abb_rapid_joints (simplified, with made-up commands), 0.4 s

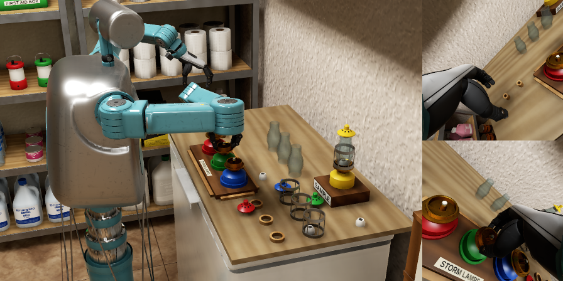R joints 99 20 -98 124 50 -94 109, 432 -35 115, 1 1 -100, 100 -8 1, 44, tips 15 14 124, 21 72 126, 4 73 124. L joints 132 78 -110 138 74 -73 58, 415 280 220, 0 0 -100, -100 9 0, 68, tips 15 -5 125, 21 -88 126, 4 -88 125. Torso joints 295. Base. Camera -37 -1675 957, 22 87 -44, 97 -26 -2
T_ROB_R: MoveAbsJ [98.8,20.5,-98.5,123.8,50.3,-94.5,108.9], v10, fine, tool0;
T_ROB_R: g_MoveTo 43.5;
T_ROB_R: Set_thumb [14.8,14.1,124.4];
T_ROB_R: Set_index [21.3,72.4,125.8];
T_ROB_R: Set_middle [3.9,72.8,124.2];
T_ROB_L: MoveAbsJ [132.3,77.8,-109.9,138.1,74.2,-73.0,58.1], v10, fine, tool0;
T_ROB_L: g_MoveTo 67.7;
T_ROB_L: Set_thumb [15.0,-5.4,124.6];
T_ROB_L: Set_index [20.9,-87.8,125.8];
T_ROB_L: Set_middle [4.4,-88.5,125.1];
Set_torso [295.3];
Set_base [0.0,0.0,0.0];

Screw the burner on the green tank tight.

T_ROB_R: MoveAbsJ [102.7,10.3,-102.8,114.4,63.5,-103.7,134.8], v150, fine, tool0;
T_ROB_R: g_MoveTo 28.4;
T_ROB_R: Set_thumb [17.8,48.1,115.4];
T_ROB_R: Set_index [20.3,47.5,118.7];
T_ROB_R: Set_middle [4.0,62.0,122.1];
T_ROB_L: MoveAbsJ [132.4,77.7,-109.8,138.0,74.3,-73.0,58.1], v10, fine, tool0;
T_ROB_L: g_MoveTo 67.6;
T_ROB_L: Set_thumb [14.8,-5.5,124.7];
T_ROB_L: Set_index [20.6,-87.8,125.8];
T_ROB_L: Set_middle [4.0,-88.4,125.2];
Set_base [0.1,0.1,0.0];
